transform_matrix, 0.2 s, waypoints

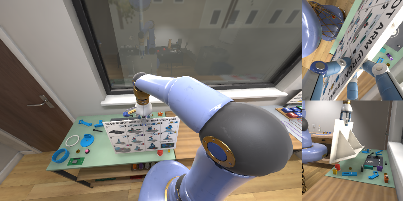R 365 156 1162, -4 1 -100, 100 0 -4, 0, tips 0 -11 145, 5 3 146, -5 3 146. Base. Camera 24 145 1623, 74 -6 -66, -8 -100 0
matrix: -0.001 0.999 -0.039 0.365 1.000 0.002 0.008 0.156 0.008 -0.039 -0.999 1.162; gripper: 0.000; thumb: 0.000 -0.011 0.145; index: 0.005 0.003 0.146; middle: -0.005 0.003 0.146
base: 0.000 0.000 0.000

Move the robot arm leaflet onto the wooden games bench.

matrix: -0.001 0.999 -0.042 0.365 1.000 0.001 -0.001 0.104 -0.001 -0.042 -0.999 1.163; gripper: 0.005; thumb: 0.000 0.002 0.138; index: -0.013 -0.007 0.133; middle: 0.013 -0.007 0.133
